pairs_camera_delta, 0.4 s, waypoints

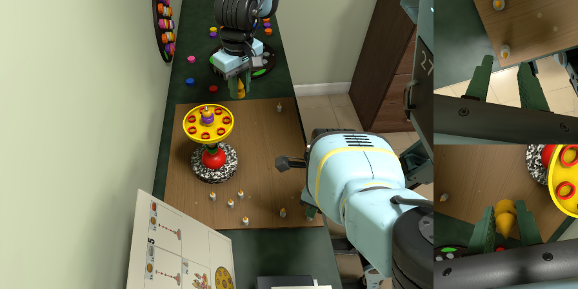R 58 -137 773, 9 64 76, -80 51 -33, 26. L 221 138 694, 8 63 77, 52 -68 51, 32. Base. Camera 1535, -8 -64 -77

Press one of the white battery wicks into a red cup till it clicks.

R: position x=-74 y=+1 z=-66 rotation rx=-1.1 ry=-10.8 rz=-12.1 grip=-26 | L: position x=+0 y=+0 z=+0 | base forward=+0 left=+0 turn_left=+0.0
